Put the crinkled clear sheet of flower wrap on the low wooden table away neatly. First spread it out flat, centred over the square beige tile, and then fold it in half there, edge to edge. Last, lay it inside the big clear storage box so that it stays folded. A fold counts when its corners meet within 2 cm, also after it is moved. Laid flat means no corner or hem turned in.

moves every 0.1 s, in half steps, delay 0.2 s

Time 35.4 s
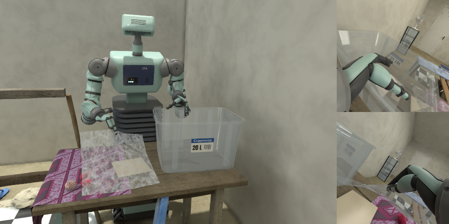C514 R444586488553579468537445426000t511536605i514543605m505538553e382592582 L513566524454544423412485544080t513510603i518411604m503411605e525593623

R501508513498500496500
R500502504
hold
hold
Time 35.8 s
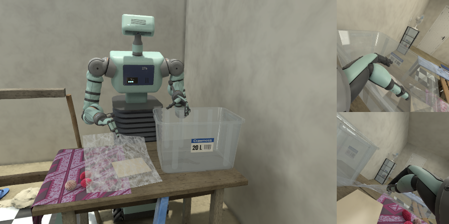C514 R444589493556575465534441427000t511536605i514543605m505538553e380592587 L512566524454544423412485544080t513510603i518411604m503411605e525593623

hold
hold
hold
hold
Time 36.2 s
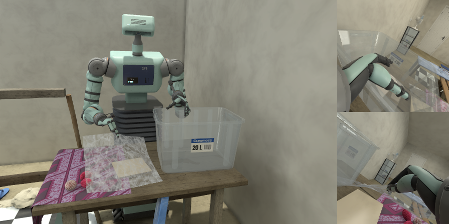C514 R444589493556575465534441427000t511536605i514543605m505538553e380592587 L513566524454544423412485544080t513510603i518411604m503411605e525593623

hold
R511498506499498498500
R525502510500496496500
R538504515502494495500
R548508522501492493500e497500493
R543522526498492492500e487498500
